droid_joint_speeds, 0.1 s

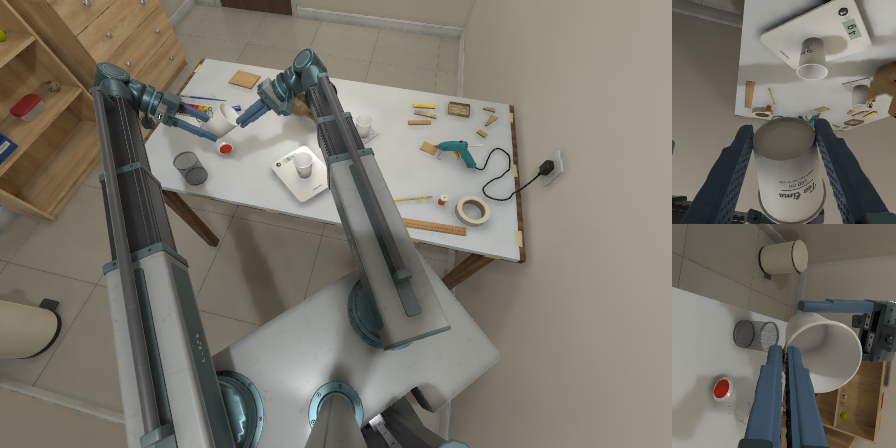R joints 16 88 85 58 -87 13, 672 -137 309, 29 80 -53, 35 43 83, 3. L joints -5 166 193 49 -111 -97, 705 -59 288, -43 -66 -62, 89 -44 -14, 53. Torso joints 697. Camera 16 -34 877, 39 -24 -89, -53 -85 0

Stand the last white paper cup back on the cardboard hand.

[0.00, 0.000, 0.000, 0.00, 0.00, 0.00, 1.00, 0.00, 0.001, 0.001, 0.00, 0.00, 0.02, 0.00, 0.000]
